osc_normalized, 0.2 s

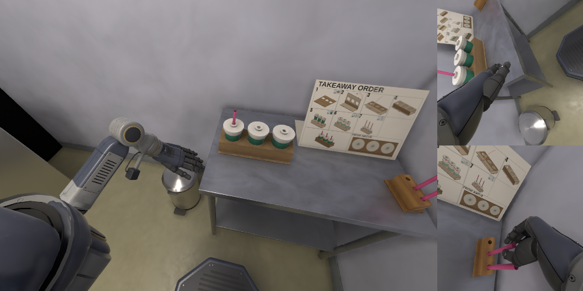R 541 -620 190, 0 0 -100, 96 -29 0, 10, tips 15 32 124, 21 57 126, 4 56 126, -13 55 122, -28 59 109. L 405 250 102, 11 22 -97, -25 95 19, 29, tips 56 -104 74, 27 -143 97, 5 -153 101, -18 -145 97, -40 -123 85. Base. Camera 108 15 648, 63 14 -77, 21 -98 0

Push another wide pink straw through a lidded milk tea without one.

[0.000, 0.000, 0.000, 0.000, 0.000, 0.000, 1.00, 0.004, 0.013, 0.000, 0.000, -0.020, -0.002, 0.000, -0.019, -0.003, 0.000, -0.008, -0.003, -0.001, -0.019, 0.000, 0.000, 0.000, 0.000, 0.000, 0.000, 0.000, 0.39, 0.000, 0.000, 0.000, 0.000, 0.000, 0.000, 0.000, 0.000, 0.000, 0.000, 0.000, 0.000, 0.000, 0.000, 0.000, 0.000, 0.000, 0.000]
